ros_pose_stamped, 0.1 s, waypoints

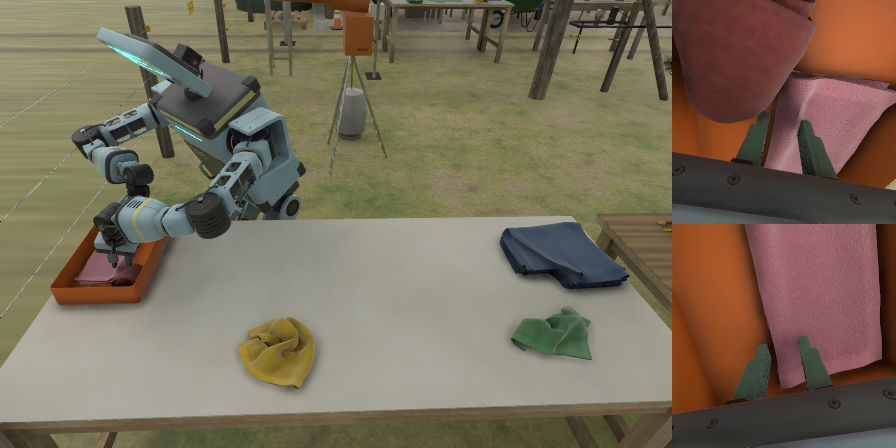R 403 -27 39, 26 0 -97, 72 -67 19, 32. L 519 100 37, 2 -26 -97, 72 -67 19, 32. Base. Camera 787 1285 931, -59 -56 -58, -69 72 1
right_pose: {position: {x: 0.4033, y: -0.0268, z: 0.0393}, orientation: {x: 0.907, y: 0.401, z: 0.119, w: 0.051}}
right_gripper: {position: 0.0318}
left_pose: {position: {x: 0.5193, y: 0.0999, z: 0.0367}, orientation: {x: 0.913, y: 0.388, z: -0.040, w: 0.123}}
left_gripper: {position: 0.0324}
base: {forward: 0.0000, left: 0.0000, turn_left: 0.000}

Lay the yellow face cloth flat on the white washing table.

right_pose: {position: {x: 0.3944, y: -0.0198, z: 0.0502}, orientation: {x: 0.907, y: 0.401, z: 0.117, w: 0.045}}
right_gripper: {position: 0.0397}
left_pose: {position: {x: 0.5089, y: 0.1048, z: 0.0471}, orientation: {x: 0.913, y: 0.388, z: -0.043, w: 0.118}}
left_gripper: {position: 0.0394}
base: {forward: -0.0003, left: 0.0001, turn_left: 0.000}
